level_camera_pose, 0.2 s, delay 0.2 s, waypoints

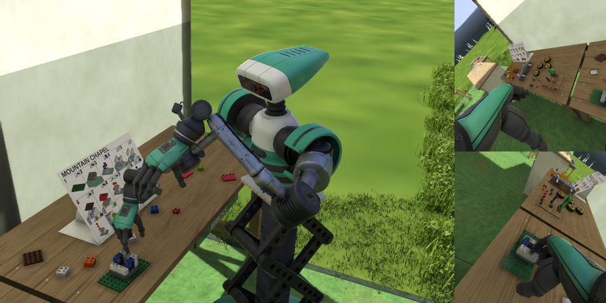R -289 931 1222, 17 98 6, -44 13 -89, 47, tips 15 3 124, 15 87 125, 7 44 74, -10 40 66, -22 39 59. L -149 558 946, 0 100 0, 86 0 50, 96, tips 15 12 123, 21 -106 124, 4 -106 125, -13 -107 122, -28 -104 102. Base. Camera 1798, 1 43 90, 100 -3 0
R428733555517598506456513411047t500500500i500500500m500500500r500500500l500500500 L463639487500600500586500550096t500500500i500500500m500500500r500500500l500500500 B500500500

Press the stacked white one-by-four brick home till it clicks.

R428737557518598508456516412050i500507500 L462640486500600500586500550096
